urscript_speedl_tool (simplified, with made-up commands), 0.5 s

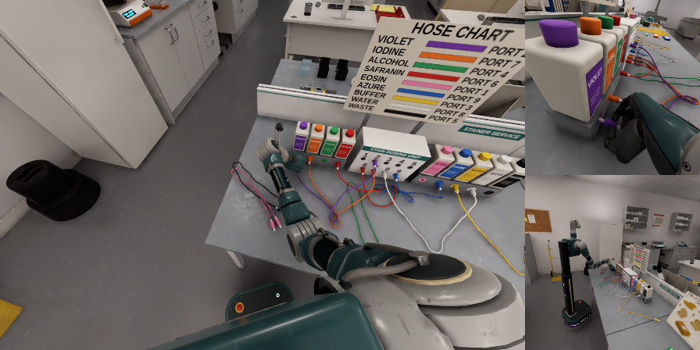R 148 668 518, 12 88 46, 97 0 -25, 2, tips 18 35 106, 18 58 108, 7 45 62, -10 43 56, -22 42 51. Base. Head -15 56. Camera 1514, 0 83 56, 100 0 0

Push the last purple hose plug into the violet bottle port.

speedl(in_tool([0.004, 0.001, 0.001, 0.00, 0.00, 0.00]), a=5)
rq_move(255)
set_thumb([0.001, 0.010, -0.005])
set_index([0.001, -0.011, -0.008])
set_middle([0.000, 0.000, 0.000])
set_ring([0.000, 0.000, 0.000])
set_little([0.000, 0.000, 0.000])
set_base([0.000, 0.000, 0.000])
set_head([0.00, 0.00])
